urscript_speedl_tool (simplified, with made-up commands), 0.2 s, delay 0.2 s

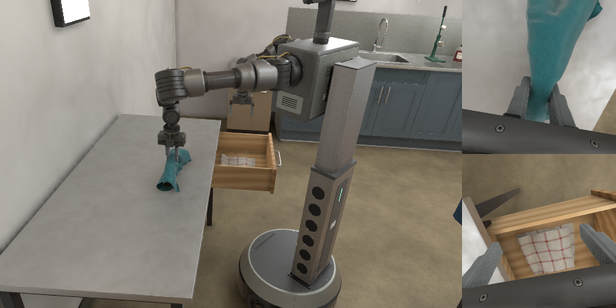R 101 755 1875, 0 100 0, 100 0 -4, 110. L -215 744 1301, 0 100 0, 100 0 -8, 25. Base. Camera 1631, 3 48 88, 100 -5 0

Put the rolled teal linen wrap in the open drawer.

right: speedl(in_tool([0.000, 0.000, 0.000, 0.00, 0.00, 0.00]), a=5)
right: rq_move(0)
left: speedl(in_tool([0.045, 0.021, -0.020, 0.00, 0.01, 0.18]), a=5)
left: rq_move(220)
set_base([0.000, 0.000, 0.00])
